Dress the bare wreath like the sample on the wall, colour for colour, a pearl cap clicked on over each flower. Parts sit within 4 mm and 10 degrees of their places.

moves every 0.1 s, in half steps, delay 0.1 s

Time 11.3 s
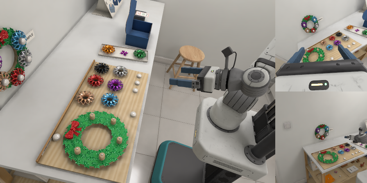C546 R550606372418538543553521582110e654542408

hold
R496506509501502498500
R489514522500506496500
R479528543499510491500
R469542567499512487496
R463552582497512481500
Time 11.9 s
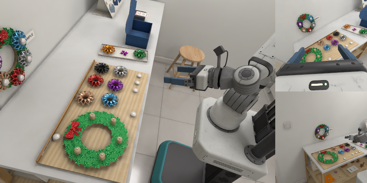C546 R545612381424544548560518578110e655541402

R461556588495512479500
R459558589495512479500
R459558589495510481500
R459558587493508480500
R459558587493506480500
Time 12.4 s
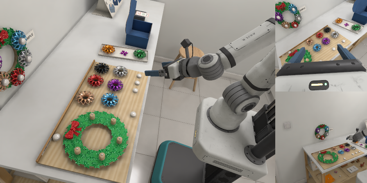C546 R535628405439560552570509571106e645538387

R457556586490504481500
R457556586490504481500
R459556587490502481500
R457558586490500481500
R458558585488500482500
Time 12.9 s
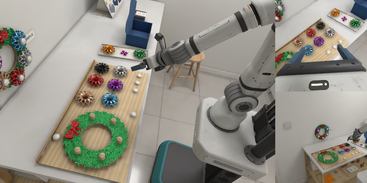C546 R523643428453575547573503569106e620538388

R458556585488498482500
R458554585487496484500
R458556585487496484500
R458556585487496484500
R456556584487496484500
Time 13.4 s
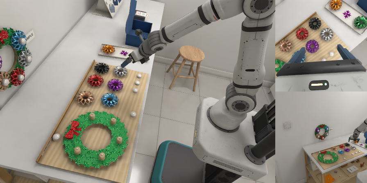C546 R512659451465587535571500570106e596545402

R457558582487494484500
R460562579487492484500
R467570569489494489500
R472580556493498495500
R482574536499500497500
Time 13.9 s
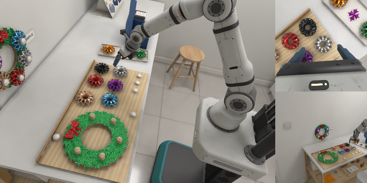C546 R502678470474594524568501573106e578561419

R492556514
R499530502
R503512499
hold
hold
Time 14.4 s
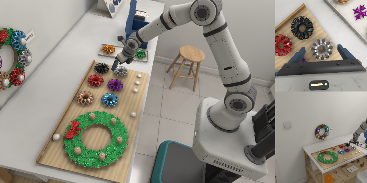C546 R501686472474594524568500573106e573566422

hold
R500498500
hold
R500498500
R500498500
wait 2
R505508498
R509520495
R508536497
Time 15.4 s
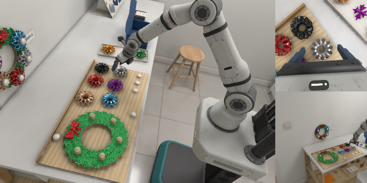C546 R502688471474594524568500573106e573566423

R503548499
R500542500
R500526500
R501512498
hold
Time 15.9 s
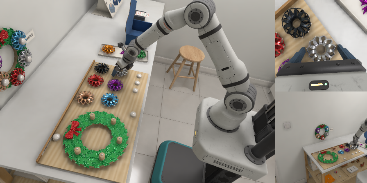C546 R503696471474594524568500573106e570571425

hold
R500498500500500500472
hold
hold
hold
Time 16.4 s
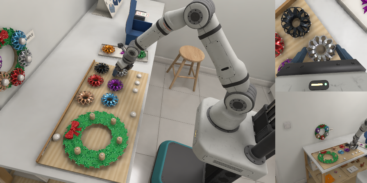C546 R503696471474594524568500573091e569571425

hold
hold
hold
hold
hold
R502482501
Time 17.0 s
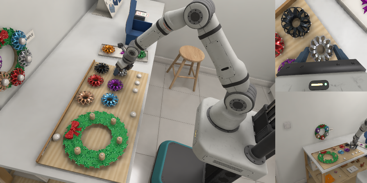C546 R503696471474594524568500573079e570571425

R501460498
R500436478
R499424454500498500500
R498436424500494500500
R498462402498490499500
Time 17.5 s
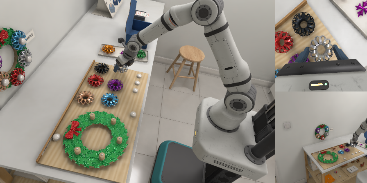C546 R502682465474593524567500574079e576561416

R496484389498488499500
R495494386500486500500
R496498385500486500500
R496502385498486499500
R494502384498484499500
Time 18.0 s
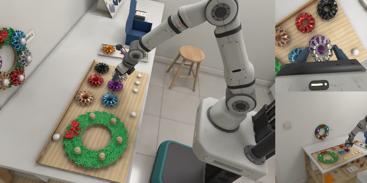C546 R501679435471594521558500581079e578555402

R496500385498484499500
R496498385500484500500
R496500385499484502500
R497502383497482501500
R496502385498482499500
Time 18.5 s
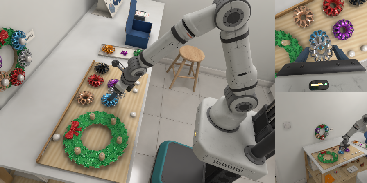C546 R500679404468593516545500589079e579553388

R495502386498482499500
R497504393498484499500
R499508420500488500500
R498510450500490500500
R498508478
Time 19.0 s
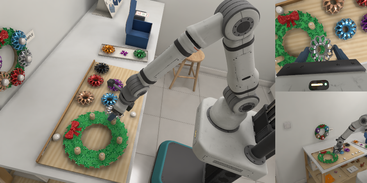C546 R499680378467594512533499595079e578554378

R500504494
hold
hold
R502508501
R504520501
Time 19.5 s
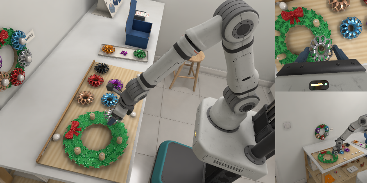C546 R499681376467594511531500595079e578554378

R502528501
R500530500
R502524501
R500516500500500500510
R500508500
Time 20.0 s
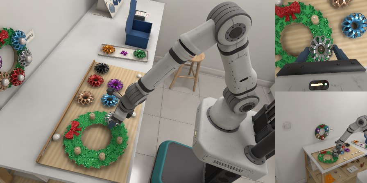C546 R500688376467594511531500595079e573557377

hold
hold
hold
hold
hold
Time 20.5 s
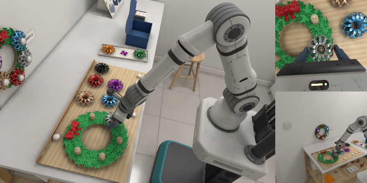C546 R500689376467594511531500595089e573558377

hold
R500498500500500500512
hold
hold
hold
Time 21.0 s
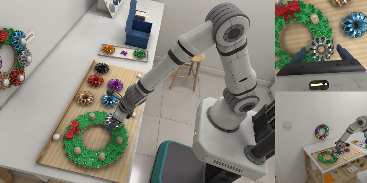C546 R500688376467594511531500595101e573557377

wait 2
R502486501
R500470504
R496452522499504502500
R490444543499510502505
R485460571500516500500
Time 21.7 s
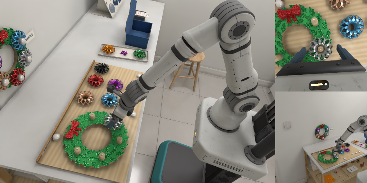C546 R499681379466593511533500594101e579553380

R481484591500520500500
R476500600500520500500
R478506601500520500500
R479520593500518500500
R483534577502514501500
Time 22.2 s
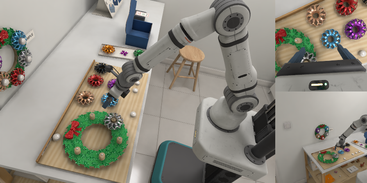C546 R494678404469594517549501587106e575556390

R490540548502508501500
R496532520500504500500
R499518504
hold
hold
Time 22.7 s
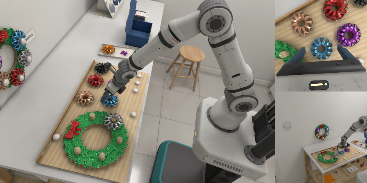C546 R491686413470594518554501584106e569560394

hold
R504510500
R504522500
R503534499502500501500
R500540500
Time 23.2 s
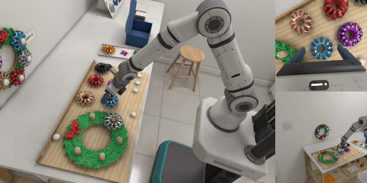C546 R492689412470594519554501584106e567562394

R500534500
R502522501
R502510501
hold
hold
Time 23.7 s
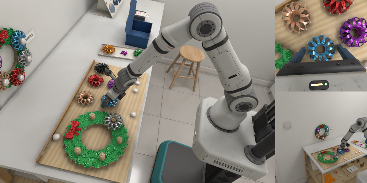C546 R492696412470593519554500584106e564565394

R500498500500500500472
hold
hold
hold
hold
hold
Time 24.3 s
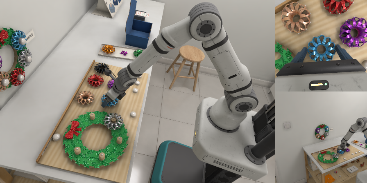C546 R492696412470593519554500584090e564565394

hold
hold
hold
hold
hold
